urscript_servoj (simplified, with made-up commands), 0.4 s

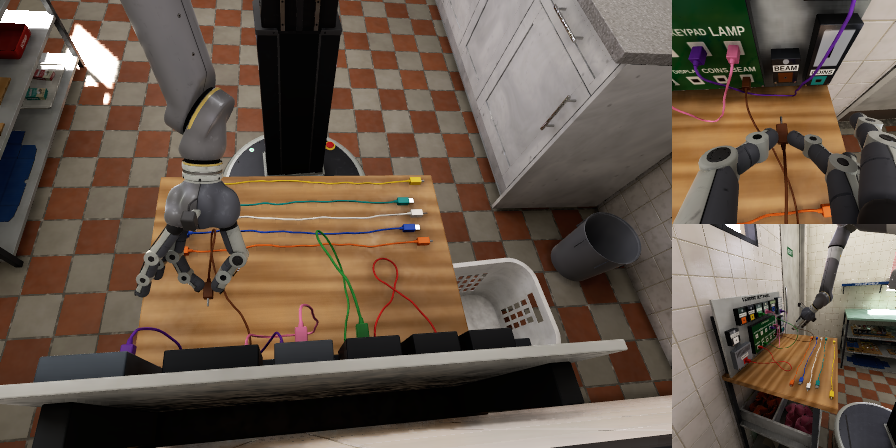R joints 42 61 14 116 -5 -41 87, 616 -234 921, 67 -10 -73, -17 -98 -2, 11, tips 0 -20 176, 30 94 177, 0 14 177, -30 95 177. Torso joints 966. Camera 862 -120 1565, -45 17 -88, 16 98 11
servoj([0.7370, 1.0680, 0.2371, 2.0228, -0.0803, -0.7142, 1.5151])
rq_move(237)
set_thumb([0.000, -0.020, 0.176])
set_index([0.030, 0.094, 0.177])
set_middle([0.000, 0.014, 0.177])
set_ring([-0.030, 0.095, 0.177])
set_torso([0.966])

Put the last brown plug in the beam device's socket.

servoj([0.6685, 1.1604, 0.2314, 1.8074, -0.1054, -0.5869, 1.5327])
rq_move(255)
set_thumb([0.000, -0.007, 0.171])
set_middle([0.000, -0.003, 0.170])
